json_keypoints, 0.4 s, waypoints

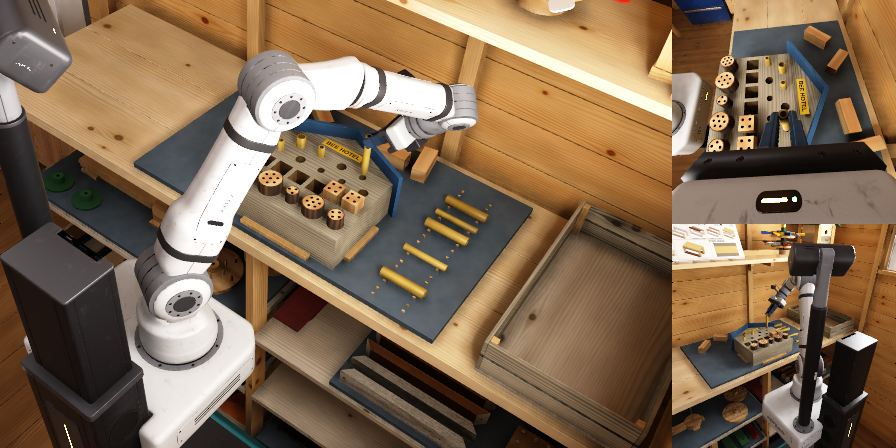R 529 -97 1089, -1 70 -71, 100 1 0, 13. Base. Camera -523 -658 2049, 60 36 -71, 58 -81 9
{"arm": {"points": [530.5, -181.2, 1174.9, 512.6, -97.2, 1089.5, 545.9, -96.7, 1089.5]}, "base": [0.0, 0.0, 0.000]}

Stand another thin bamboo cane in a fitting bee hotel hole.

{"arm": {"points": [530.0, -180.5, 1157.3, 518.9, -96.5, 1071.7, 538.9, -96.2, 1071.7]}, "base": [-0.2, 0.0, 0.000]}
